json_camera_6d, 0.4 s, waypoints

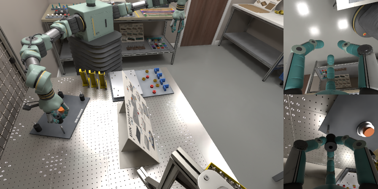R -406 113 766, -5 72 69, 5 -69 72, 22, tips 0 -19 146, 17 9 146, -16 9 146. L 268 -509 1242, -6 72 69, -83 34 -43, 37, tips 0 27 146, 23 -13 147, -23 -13 146. Base. Camera 767, 6 -72 -69
{"right": {"position": [-0.406, 0.113, 0.766], "rotation": [-0.997, -0.071, -0.003, 0.047, -0.690, 0.722], "gripper": 0.022, "thumb": [0.000, -0.019, 0.146], "index": [0.017, 0.009, 0.146], "middle": [-0.016, 0.009, 0.146]}, "left": {"position": [0.268, -0.509, 1.242], "rotation": [0.549, 0.600, -0.582, -0.834, 0.341, -0.434], "gripper": 0.037, "thumb": [0.000, 0.027, 0.146], "index": [0.023, -0.013, 0.147], "middle": [-0.023, -0.013, 0.146]}, "base": [0.000, 0.000, 0.000]}

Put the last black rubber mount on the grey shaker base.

{"right": {"position": [-0.408, 0.121, 0.756], "rotation": [-0.997, -0.075, -0.004, 0.048, -0.682, 0.730], "gripper": 0.007, "thumb": [0.000, -0.012, 0.143], "index": [0.009, 0.004, 0.142], "middle": [-0.007, 0.003, 0.141]}, "left": {"position": [0.268, -0.509, 1.242], "rotation": [0.549, 0.600, -0.582, -0.833, 0.340, -0.436], "gripper": 0.037, "thumb": [0.000, 0.026, 0.146], "index": [0.022, -0.013, 0.146], "middle": [-0.023, -0.013, 0.146]}, "base": [0.000, 0.000, 0.001]}
